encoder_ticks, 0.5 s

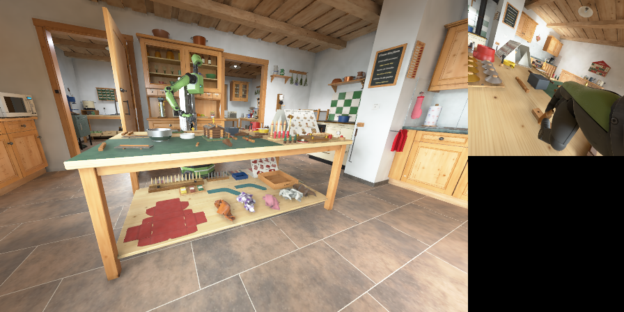R joints -35 53 71 25 65, 310 -496 856, 39 20 -90, 92 -11 37, 3, tips 18 34 106, 18 57 108, 6 45 63, -10 43 55. Torso joints 832. Base. Camera 1346 -1952 988, -34 90 -27, 93 36 2
1654,2655,2858,2338,2787,3,18,34,106,18,57,108,6,45,63,-10,43,55,832,0,0,2048

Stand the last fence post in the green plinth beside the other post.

1484,2764,2782,2664,2767,0,19,41,103,20,50,104,6,45,63,-10,43,55,832,0,0,2048
